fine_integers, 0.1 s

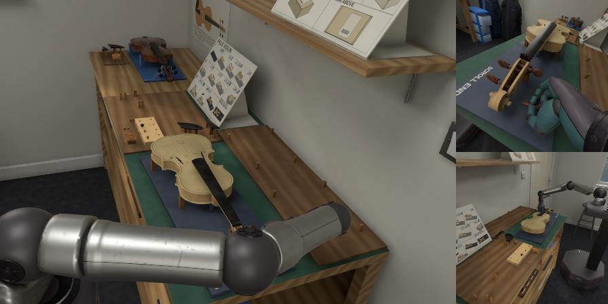R 570 110 15, -37 -5 -93, -14 99 1, 0, tips 18 36 106, 19 53 108, 6 44 66, -10 41 59, -22 40 54. Base. Camera 158 -529 775, 35 78 -52, 93 -36 8
57022,10976,1545,1937,-27490,293,0,1779,3576,10585,1895,5279,10795,642,4386,6640,-990,4145,5931,-2155,4039,5352,0,0,0

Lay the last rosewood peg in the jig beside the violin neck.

57451,11007,2356,1933,-27206,-1703,0,1790,3794,10478,1991,5051,10663,657,4393,6723,-989,4146,5986,-2106,4040,5319,-1,11,-1
